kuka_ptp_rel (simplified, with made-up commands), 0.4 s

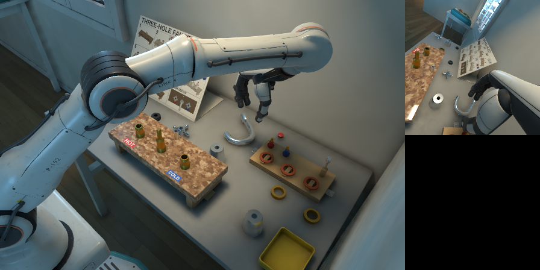R joints 26 44 53 4 106 -131, 704 -172 208, -1 1 -100, 38 93 0, 59, tips 21 27 177, 33 106 178, 9 107 178, -14 57 94, -30 55 85. Torso joints 443. Base. Camera 86 -519 777, 54 47 -70, 66 -76 -1

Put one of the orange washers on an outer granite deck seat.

PTP_REL {A1 0.00, A2 0.05, A3 -0.13, A4 -0.05, A5 0.09, A6 0.01}
SET_torso({t1 -36.3})
